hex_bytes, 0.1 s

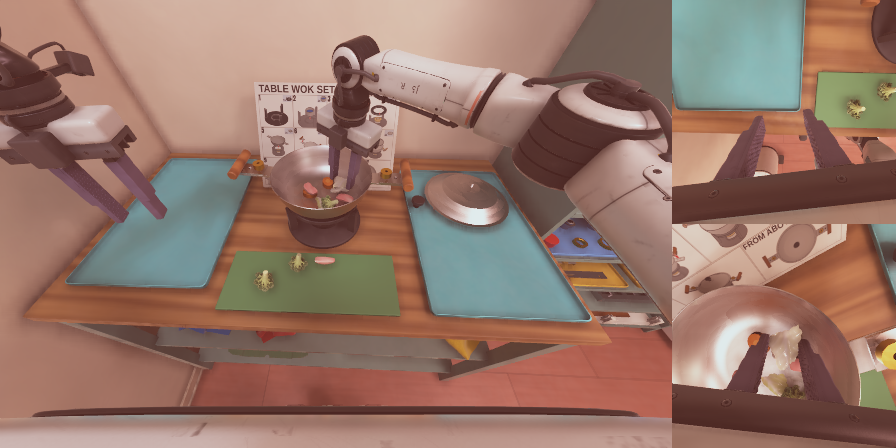R 16 365 457, -6 99 13, 79 13 -60, 41. L -342 284 265, 0 100 0, 99 0 13, 54. Base. Head 0 50. Camera 496, 0 77 64, 100 0 0

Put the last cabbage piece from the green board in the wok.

7FD804804800800800C0E800800800800800800947800800800800800
